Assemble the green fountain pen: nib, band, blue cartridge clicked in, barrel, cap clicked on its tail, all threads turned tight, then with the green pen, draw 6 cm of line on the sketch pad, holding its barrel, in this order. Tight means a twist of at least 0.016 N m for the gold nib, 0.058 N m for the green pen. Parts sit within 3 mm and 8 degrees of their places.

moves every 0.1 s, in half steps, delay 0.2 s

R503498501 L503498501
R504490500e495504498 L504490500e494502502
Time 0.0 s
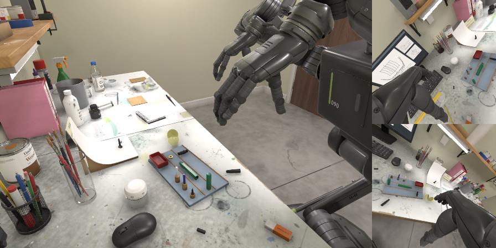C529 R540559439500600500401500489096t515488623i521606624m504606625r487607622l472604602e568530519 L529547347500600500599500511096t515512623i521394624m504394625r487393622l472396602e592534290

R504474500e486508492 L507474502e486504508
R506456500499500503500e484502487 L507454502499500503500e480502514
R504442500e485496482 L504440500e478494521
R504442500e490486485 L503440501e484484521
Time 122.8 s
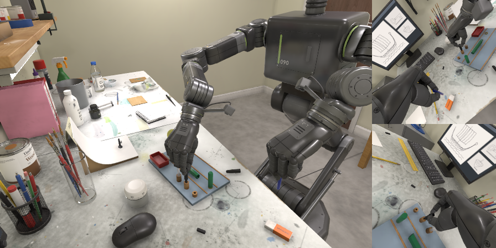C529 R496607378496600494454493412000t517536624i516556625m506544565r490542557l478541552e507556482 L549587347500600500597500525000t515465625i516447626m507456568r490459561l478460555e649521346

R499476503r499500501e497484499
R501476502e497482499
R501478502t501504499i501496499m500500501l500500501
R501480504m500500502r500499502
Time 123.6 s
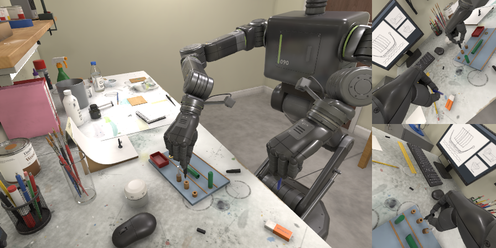C529 R496601378496600494454493412000t515536624i517557626m506544567r490541559l478541553e506552482 L549587347500600500597500525000t515465625i516447626m507456568r490459561l478460555e649521346

R502500499502484499500
R502502499502468499500
R503506501502458499500
R501508504501458497500
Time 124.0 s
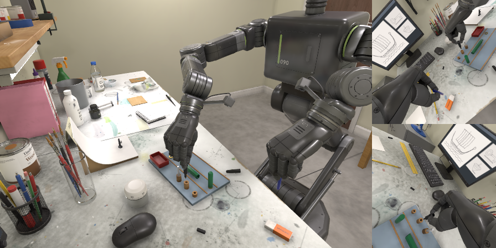C529 R496601378496600495459494409000t515536624i517557626m506544568r490541560l479540554e506552482 L549587347500600500597500525000t515465625i516447626m507456568r490459561l478460555e649521346

R501508504499458498500
R501508502500458500500
R501508502498460501500
R501510502500466500500
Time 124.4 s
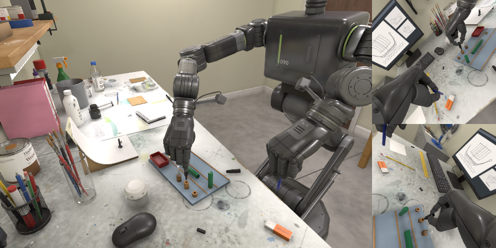C529 R497603378499600495485495401000t515536624i517557626m506544568r490541560l479540554e506554483 L549587347500600500597500525000t515465625i516447626m507456568r490459561l478460555e649521346

R500510504500474500500
R501508504500486500500
R501504502498504501500
R501502502498520501500
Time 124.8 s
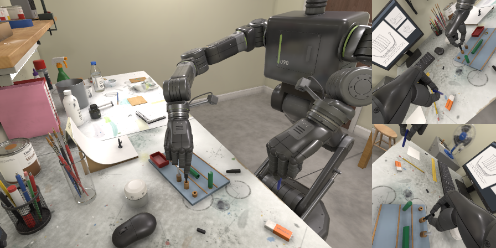C529 R497606378500600495506495400000t515536624i517557626m506544568r490541560l479540554e507556481 L549587347500600500597500525000t515465625i516447626m507456568r490459561l478460555e649521346

R501502502500534500500e492486507
R501500504500540500500
R499498503500542500500
R499498503500542500500
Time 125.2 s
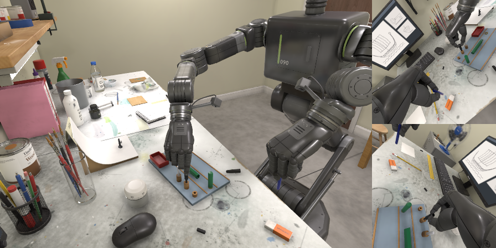C529 R497607378499600494492494400000t515536624i517557626m506544568r490541560l479540554e507556482 L549587347500600500597500525000t515465625i516447626m507456568r490459561l478460555e649521346

R501498502500542500500
R503500501500542500500
R501500502500542500500
R501500502500542500500
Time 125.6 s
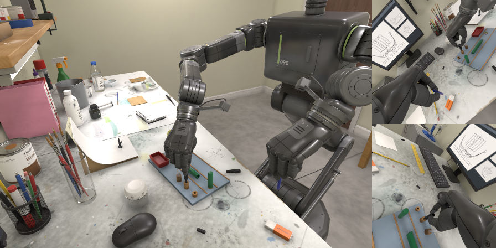C529 R496607378497600495465495406000t515536624i517557626m506544568r490541560l479540554e506554482 L549587347500600500597500525000t515465625i516447626m507456568r490459561l478460555e649521345

R501498502498544501500
R501498502499542503500
R501498502501542502500e517496470
R501500502500542500500
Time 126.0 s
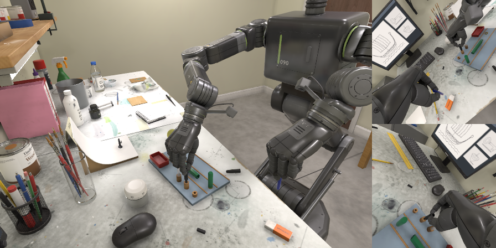C529 R496607378496600496441494420000t515536624i517557626m506544568r490541560l479540554e507555480 L549587347500600500597500525000t515465625i516447626m507456568r490459561l478460555e649521346

R501500502500544500500
R501502502500542500500t502505499i500496499r500500501
R501500502500542500500
R501502502500542500500
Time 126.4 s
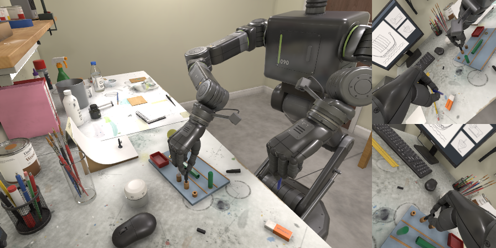C529 R496607378495600497421494439000t514536624i517556626m506544568r490541560l479540554e511554475 L549587347500600500597500525000t515465625i516447626m507456568r490459561l478460555e649521346

R501502502500542500500
R501502502500540500500t503506498i501495498m500500499r500500499
R501502504500528500500t503507498i501494498l500501499
Ri501493498m500500498r500501498
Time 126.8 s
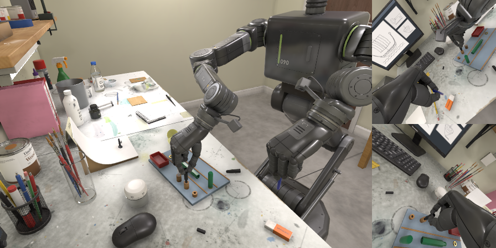C529 R496607377494600498407494463000t514536624i516557626m506544568r490541561l479540555e515555468 L549587347500600500597500525000t515465625i516447626m507456568r490459561l478460555e649521346

R500502504m500500498r500501498l500501498
Rr500501498e501494497
hold
hold
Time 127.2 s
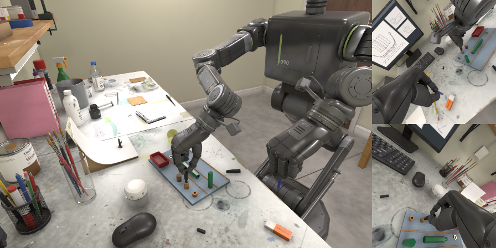C529 R496607377494600499404494472000t516537624i516555626m506544566r490542559l478541553e518555465 L549587347500600500597500525000t515465625i516447626m507456568r490459561l478460555e649521346

hold
R499502503502508499500t501508497i501493497m500501498r500500499l500500499
R499504503502518499500
R501504502500524500500r500501498
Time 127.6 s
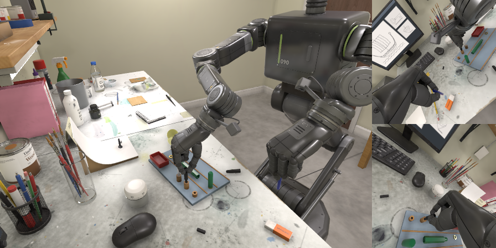C529 R496607377494600499404494472000t516537624i516555625m506544565r490542558l478541552e518554465 L549587347500600500597500525000t515465625i516447626m507456568r490459561l478460555e649521346

R501504504500524500500m500500499l500501499
R500504504500524500500t499503500r500501500
R500500504500524500500t499502500l501500500
R501500502500524500500t498496502i499503502m500498511r500497510l501497509
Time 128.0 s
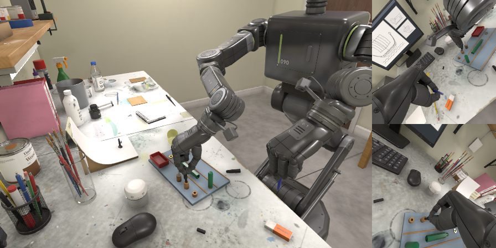C529 R496608378494600500401494487000t517541622i517551624m506545563r490543556l478542551e521555461 L549587347500600500597500525000t515465625i516447626m507456568r490459561l478460555e649521346

R501500502500526500500t499501501i499501502
R501500502500526500500i500499501
R501498504500524500500t500504501i500497500
R501498504500516500500t501503499i501495499
